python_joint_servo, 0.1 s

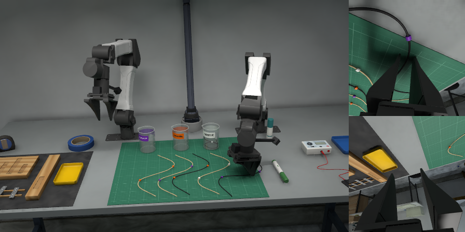R joints -16 -27 111 71 87 -4, 255 -351 986, 42 -7 -90, 20 98 2, 45. L joints 19 27 95 52 83 -56, 424 191 815, 6 -15 -99, 97 25 2, 22. Camera 1515 -85 1535, -91 0 -40, 2 100 -4
right.servo_j([-0.287, -0.471, 1.935, 1.239, 1.518, -0.067])
right.gripper.move(0.045)
left.servo_j([0.332, 0.464, 1.659, 0.914, 1.446, -0.976])
left.gripper.move(0.022)

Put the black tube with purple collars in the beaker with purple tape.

left.servo_j([0.332, 0.464, 1.659, 0.918, 1.444, -0.972])
left.gripper.move(0.015)
